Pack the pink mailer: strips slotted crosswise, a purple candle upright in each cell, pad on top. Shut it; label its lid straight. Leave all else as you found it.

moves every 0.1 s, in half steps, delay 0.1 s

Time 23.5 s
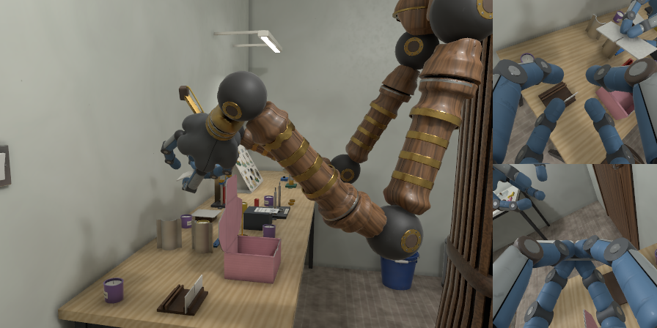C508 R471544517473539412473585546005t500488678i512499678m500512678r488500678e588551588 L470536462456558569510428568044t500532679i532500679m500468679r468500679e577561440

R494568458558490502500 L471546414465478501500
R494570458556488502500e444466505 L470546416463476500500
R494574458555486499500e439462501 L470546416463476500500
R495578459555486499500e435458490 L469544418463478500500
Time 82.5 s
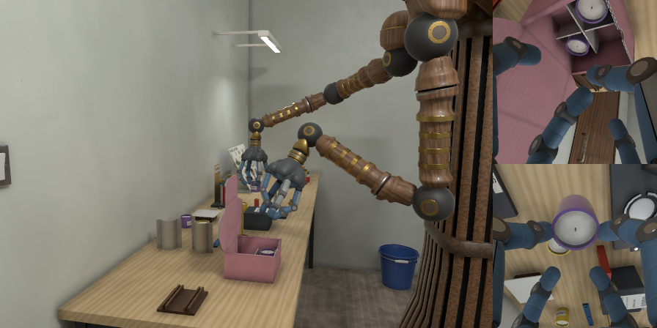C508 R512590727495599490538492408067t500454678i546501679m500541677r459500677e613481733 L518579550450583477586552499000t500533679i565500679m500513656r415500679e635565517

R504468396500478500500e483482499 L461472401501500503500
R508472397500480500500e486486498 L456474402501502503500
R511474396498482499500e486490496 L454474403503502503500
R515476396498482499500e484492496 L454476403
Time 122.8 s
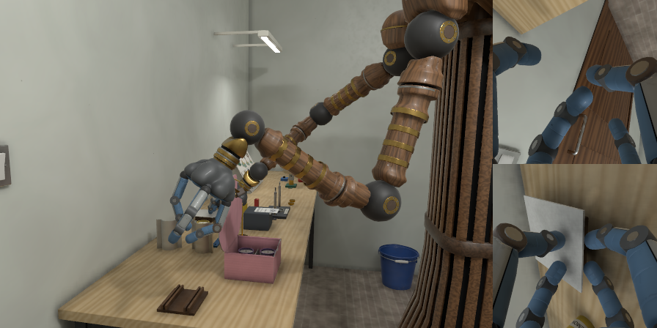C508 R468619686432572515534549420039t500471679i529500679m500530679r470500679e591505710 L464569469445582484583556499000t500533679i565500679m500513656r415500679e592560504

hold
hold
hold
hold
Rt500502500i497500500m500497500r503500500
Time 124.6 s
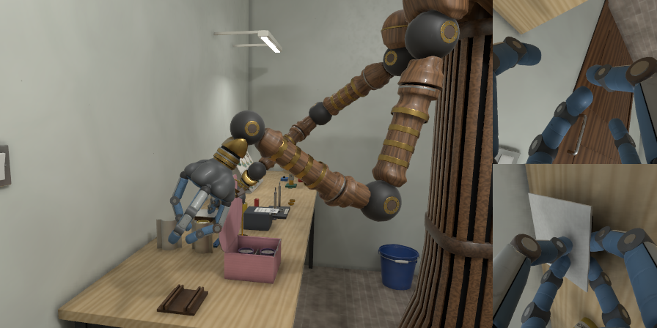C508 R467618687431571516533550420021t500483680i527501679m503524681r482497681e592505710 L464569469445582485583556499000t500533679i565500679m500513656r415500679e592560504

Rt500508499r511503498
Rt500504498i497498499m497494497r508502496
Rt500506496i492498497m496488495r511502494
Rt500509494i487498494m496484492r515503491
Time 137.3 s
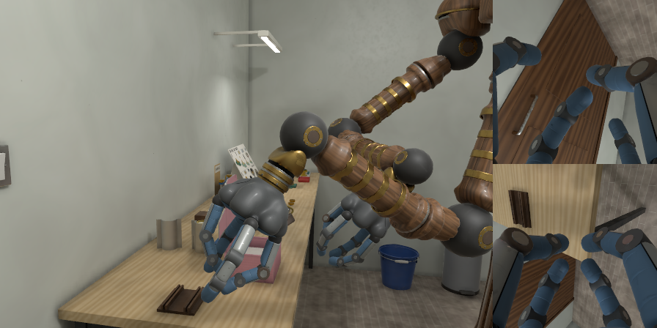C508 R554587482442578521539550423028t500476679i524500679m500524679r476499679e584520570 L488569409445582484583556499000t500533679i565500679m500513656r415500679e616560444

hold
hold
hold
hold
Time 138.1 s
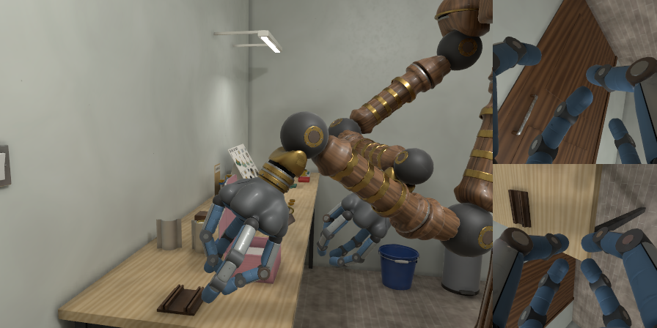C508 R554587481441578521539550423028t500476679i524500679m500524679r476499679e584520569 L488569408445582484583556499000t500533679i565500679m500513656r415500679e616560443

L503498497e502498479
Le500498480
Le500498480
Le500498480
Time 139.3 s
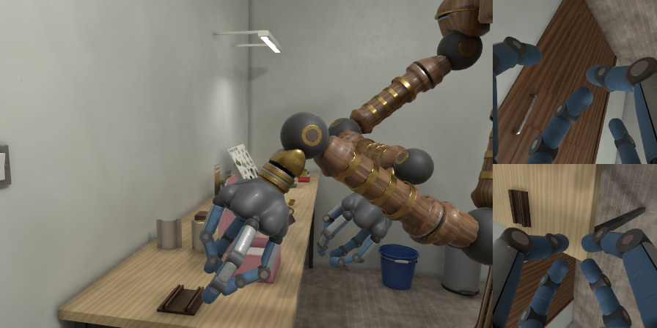C508 R554587481441578521539550423028t500476679i524500679m500524679r476499679e584520569 L488569408445582484583556499000t500533679i565500679m500513656r415500679e619559432

Le502494470
Le500492468
Le502490464
Le501490461
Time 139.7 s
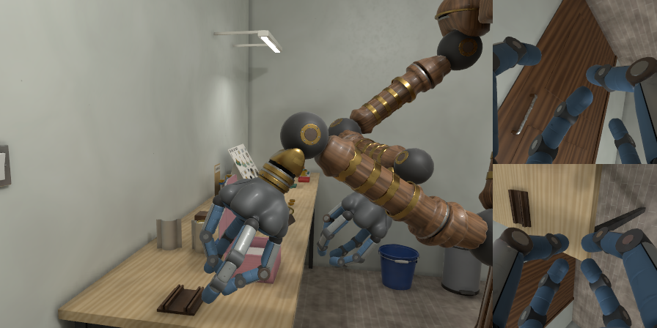C508 R554586481441578521539550423028t500476679i524500679m500524679r476499679e584520569 L488569408445582484583556499000t500533679i565500679m500513656r415500679e620558426

Le502488460
Le501486457
Le500484454
Le500482452
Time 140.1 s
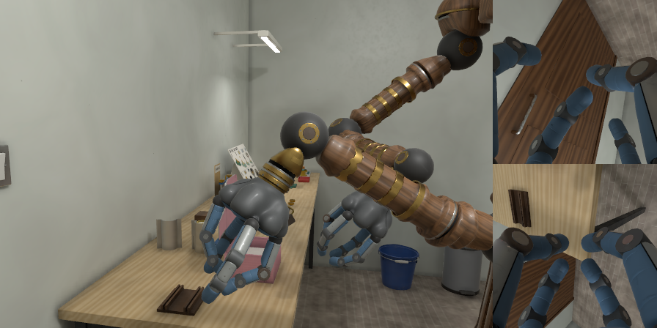C508 R554587481441578521539550423028t500476679i524500679m500524679r476499679e584520569 L488569408445582484583556499000t500533679i565500679m500513656r415500679e622555416

Le500478448
Le499476445
Le498474443
Le498470443
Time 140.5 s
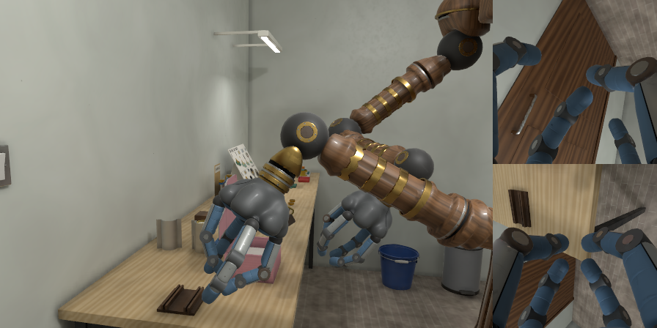C508 R554587481441578521539550423028t500476679i524500679m500524679r476499679e584520569 L488569408445582484583556499000t500533679i565500679m500513656r415500679e622551405

Le496466442
L503496503e494464441
Le492462440
Le492458440
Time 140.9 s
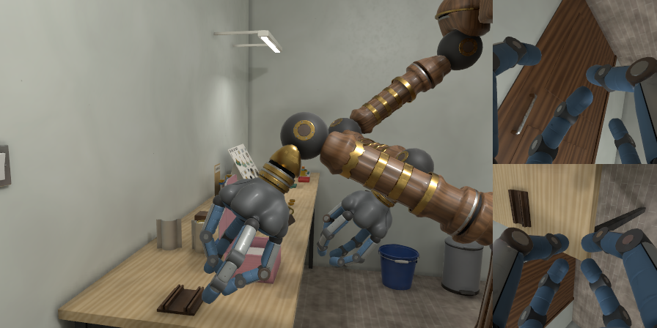C508 R554587481441578521539550423028t500476679i524500679m500524679r476499679e584520569 L488569408445582484583556499000t500533679i565500679m500513656r415500679e622544393

Le492454440
Le490450442
Le486448444
Le486448446
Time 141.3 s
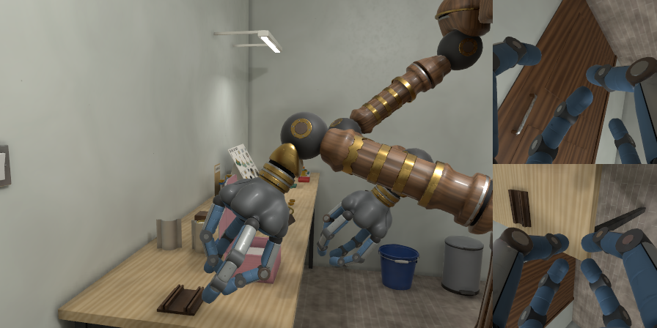C508 R554586481441578521539550423028t500476679i524500679m500524679r476499679e584520569 L488569408445582483583556499000t500533679i565500679m500513656r415500679e621534380

Le484444450
L504498502e488456462
Le492478484
hold
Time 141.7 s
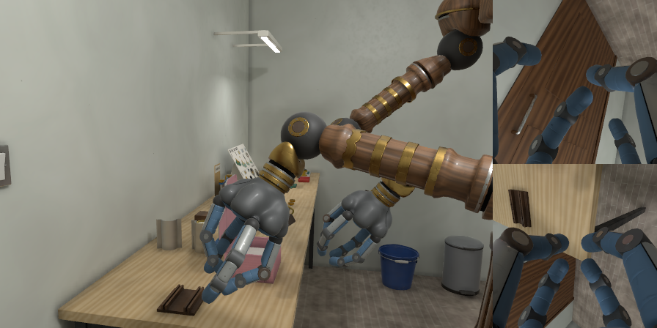C508 R554587481441578521539550423028t500476679i524500679m500524679r476499679e584520569 L488569408445582484583556499000t500533679i565500679m500513656r415500679e619525372

hold
hold
R494496519497500497500t500496500i503500500m500503500r497501500 L501496518495510496500t500497500i496500500m500466520r504500500
R486492540496500494500 L501496535491520490500t500496500i490500500m500459522r510500500
R475486565493498491500t500497500r497500500 L498494558485532483500t500496500i488500500r512500500
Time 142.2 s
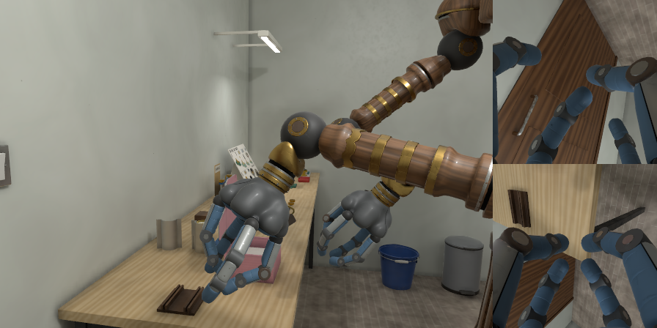C508 R554586482442579521540550423029t500475679i524500679m500524679r475500679e584520571 L488569409445582485583555496004t500532679i564500679m500508660r416500679e618524372

R467484584490498487500 L498494573482540480500t500497500i488500500m500482507r512500500
R465482596489498485500 L497494581481546479500i488500500r512500500e417442496
R467480599489500485500 L499494582483548478500i488500500m500498501r512500500
R472480599491500485500 L497492579485550479500i487500500r512500500
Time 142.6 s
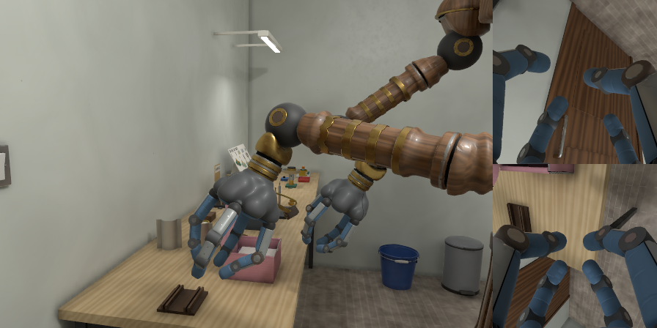C508 R547584499449585515545541421035t500473679i527500679m500527679r473500679e584518592 L487569424453588488585541466035t500528679i551500679m500473678r430500679e604515370

R472480599490498487500e525474606 L497492579485550479500i487500499r512500500
R472480599490498487500e529470603 L499492580487552479500i487500500r512500500
R474480600491500485500 L499494582489552480500i488500500r512500500
R473480601491500485500 L497494581491552481500i495500500r512500500
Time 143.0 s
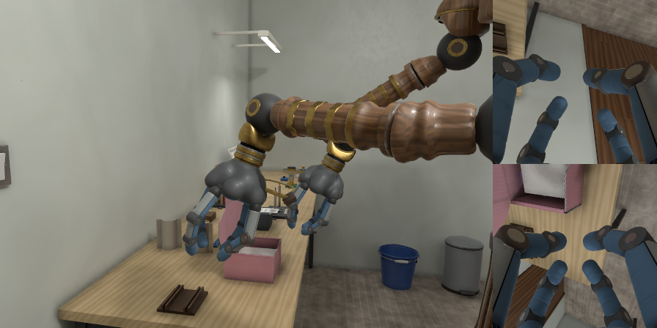C508 R540580520458591508550530419035t500473679i527500679m500527679r473500679e590513617 L486568441465593494570522432035t500527679i535500679m500473679r444500679e587503374

R473480601491500485500 L497492581492552482500i495500500r512500500
R474480600491498485500 L497492581494554482500r512500500e431460547
R472480599491498485500 L497494581496554483500r512500500e435464551
R472480599491500485500 L497494579498554484500r512500499e440472555
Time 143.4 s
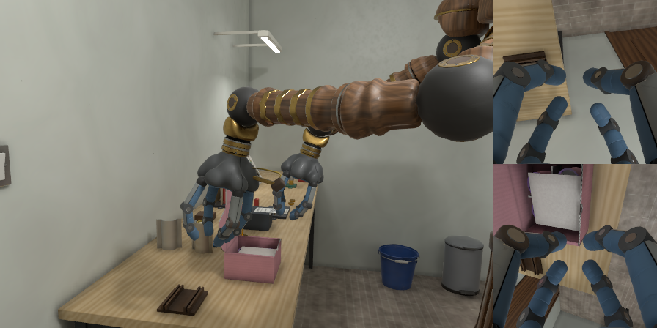C508 R533576544470595500554517417035t500473679i527500679m500527679r472500679e601506639 L485567461479598500535507406035t500527679i528500679m500472679r460500679e568493385

R469480600491500485500 L499496580500554485500t500499500i498500499m500502500r501500499e442478562
R466478596489498485500 L499496582501554487500t500495498i493500496m500507497r503500497
R462478597489498485500 L497494581501554487500t500500501i500500499m500500501r504500500
R456480594490498483500 L497494579503554488500t500501501i502500501m500498501r502500501
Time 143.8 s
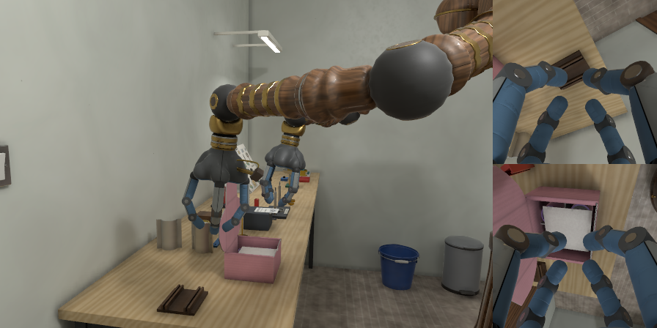C508 R525571565481598493556504417035t500473679i527500679m500527679r472500679e608500649 L484567479491599506495505400029t500525678i524500677m500476677r467500677e557488397

R452480590488500482500 L497494579505554487500t500503501r501500502
R441480579487500479500 L497496579509554489500r504500501
R430482569487498479500 L497496579510554491500r504500500e463494578
R423484544489498480500 L497496575510552491500e468492578
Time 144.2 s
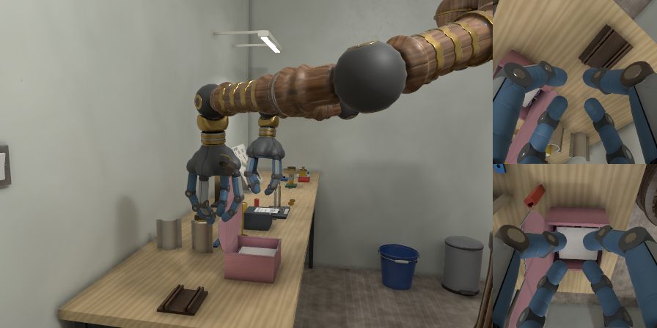C508 R513567583497598483556488418035t500473679i527500679m500527679r472500679e603494649 L483566497504599511456512411035t500527679i527500679m500473679r470500679e548487412

R424488521489498480500 L497496570510550491500e471494579
R438492503491500485500 L498496568511548494500e476498579
R456494497495500491500 L498494568513546495500e479498582
R479496498 L500494556513538495500
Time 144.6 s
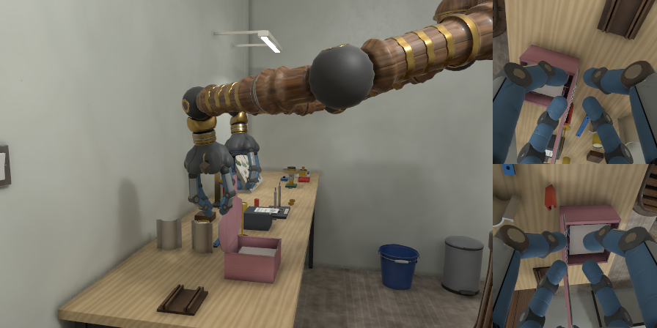C508 R498566587511596475554473420035t500473679i527500679m500527679r472500679e590489637 L482566513516598515427522435035t500527679i527500679m500473679r472500679e543485428

R496496500500500500500 L503496540510528498500
L504496521504514500500
L503496508502504501500
hold
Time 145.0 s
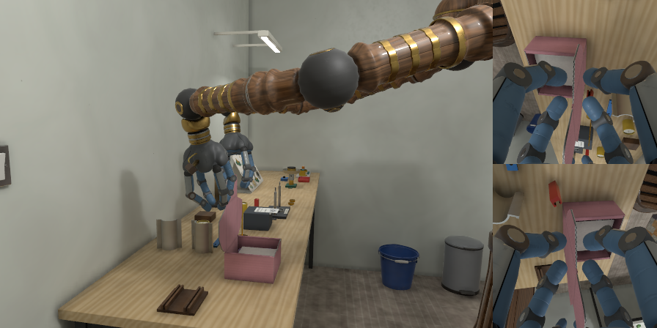C508 R496565587512596474554472421035t500473679i527500679m500527679r472500679e589489635 L482565521521596518418527450035t500527679i527500679m500473679r472500679e541486434

hold
hold
hold
hold
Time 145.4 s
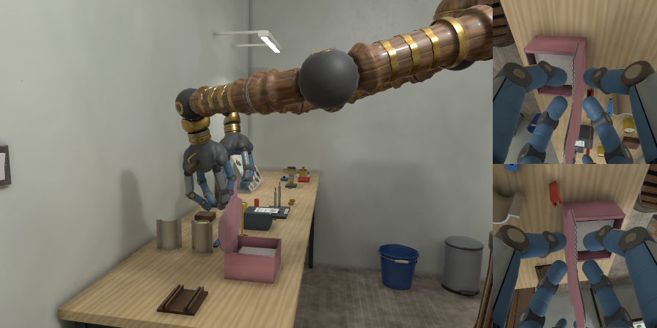C508 R496565587512596474554472421035t500473679i527500679m500527679r472500679e589489635 L481565520521596518418527450035t500527679i527500679m500473679r472500679e542486434

R503498497 L503500497
hold
hold
hold
R504512495 L506512500
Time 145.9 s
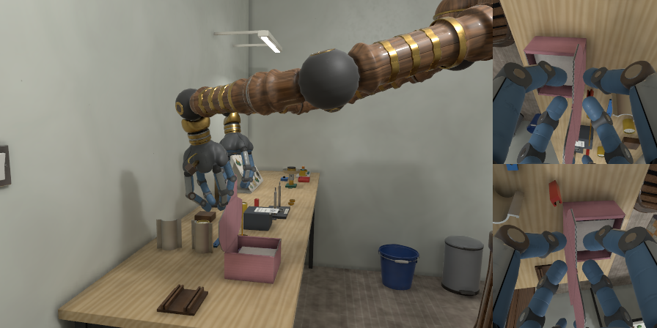C508 R496565586512596474554472421035t500473679i527500679m500527679r472500679e589489635 L481565520521596518418527450035t500527679i527500679m500473679r472500679e542486434

R506526492 L509526504
R505534489 L511534505500502500500
R505534489 L509532504
R506532490e488508482 L509530504500500500500
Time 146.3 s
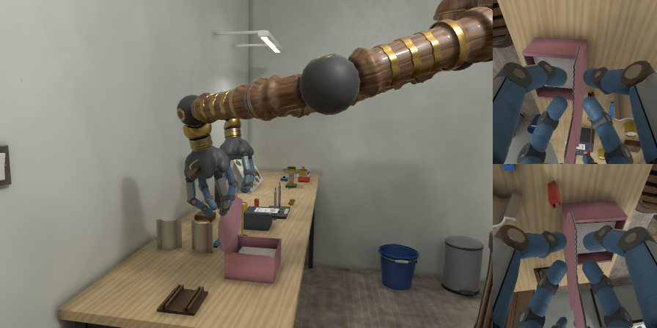C508 R497571585512596474554472421035t500473679i527500679m500527679r472500679e589493633 L483571521521596518417527451035t500527679i527500679m500473679r472500679e543490435

R506528490e490508483 L509526504
R506522492 L509524504
R506518492500500500500 L507518503
R504510495 L506510502
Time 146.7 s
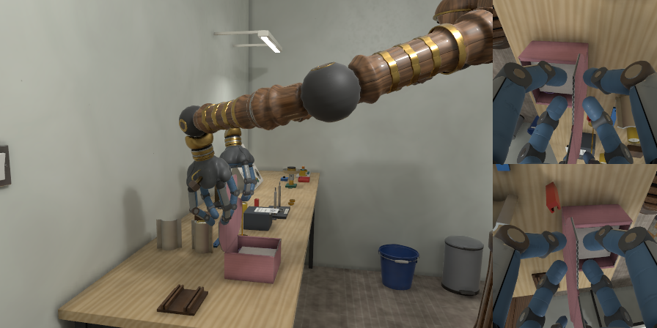C508 R497577583512596474554472421035t500473679i527500679m500527679r472500679e589494632 L484577522522596518418528451035t500527679i527500679m500473679r472500679e543492437

hold
hold
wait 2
Rt500503500i497500500m500497500r502500500 Lt500497500i497500500m500503500r503500500
Rt500505500i495500500m500495500r504500500 Lt500495500i495500500m500506500r505500500
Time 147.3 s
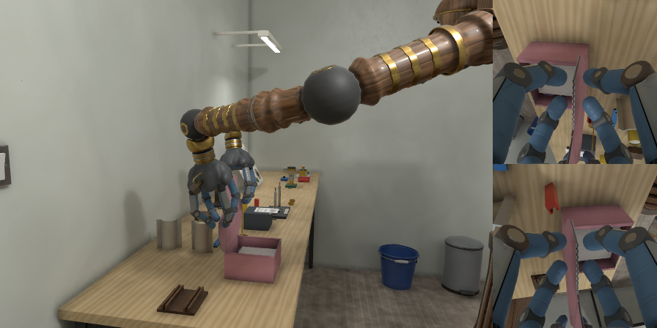C508 R497578582512596474554472421035t500473679i527500679m500527679r473500679e589495632 L484578522521596518417527451035t500527679i527500679m500473679r472500679e544493437

Rt500505500r504500500 Lt500495500i494500500r505500500
Rt500505500i495500500m500494500r505500500 Lt500495500i494500500m500506500r505500500
Rt500505500i495500500m500494500r505500500 Lt500495500i494500500m500506500r505500500
Rt500505500i495500500m500494500r505500500 Lt500495500i494500500m500506500r505500500
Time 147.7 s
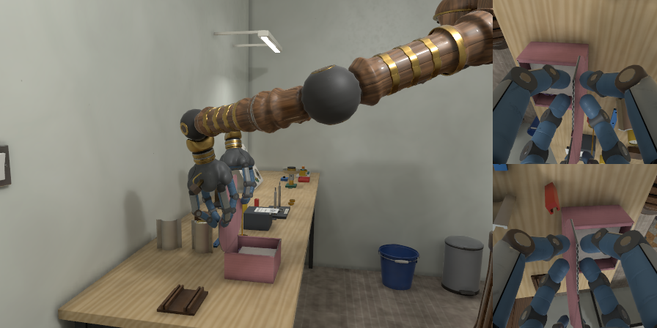C508 R497578582512596474554472421021t500480679i521500679m500520679r478500679e589495632 L484578522521596518417527451021t500520679i520500679m500480680r478500679e544493437

Rt500505500i495500500m500494500r505500500 Lt500495500i494500500m500506500r506500500
Rt500505500i494500500m500494500r505500500 Lt500495500i494500499m500507499r506500500
Rt500505500i494500500m499494500r505500500 Lt500495500i493500499m500507499r506500500
Rt500505500i494500500m499493499r505500500 Lt500499499i494500499m500507499r506500499
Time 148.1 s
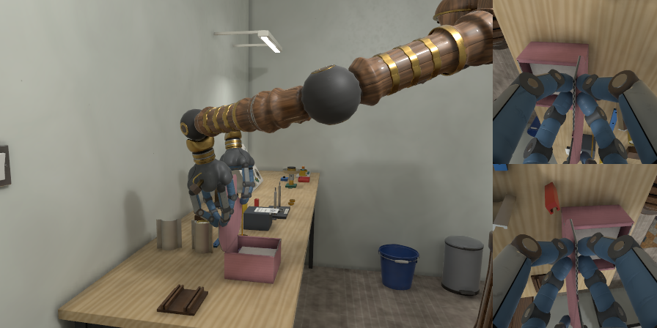C508 R497578582512596474554472421009t500486679i515500680m500514680r483500679e589495632 L484578522521596518417527451009t500515679i514500680m500486680r484500680e544493437

Rt500501500i498500500m500498499r506500500 Lt500498499i496500498m500504498r504500498
Rt500500499i499500499r506500500 Lt500495497i492500495m500508495r508500495
Rt500504498i495499497m500494497r503500498 Lt500494497r508499495
Rt500508497i490499495m499489495r506501496
